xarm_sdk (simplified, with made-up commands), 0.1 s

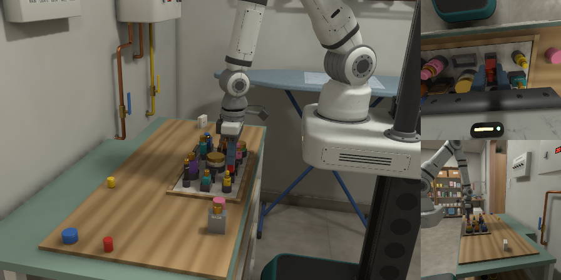R 368 170 91, -1 0 -100, 1 100 0, 18. Base. Camera 237 1168 544, 18 -91 -37, -98 -20 2
arm.set_servo_cartesian([367.5, 169.7, 91.4, -179.9, -0.4, 179.2])
arm.set_gripper_position(141)
base.move(0.0, 0.0, 0.0)

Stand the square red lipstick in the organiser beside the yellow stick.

arm.set_servo_cartesian([367.2, 169.5, 91.7, -180.0, -0.4, 179.3])
arm.set_gripper_position(123)
base.move(-0.1, 0.0, 0.0)
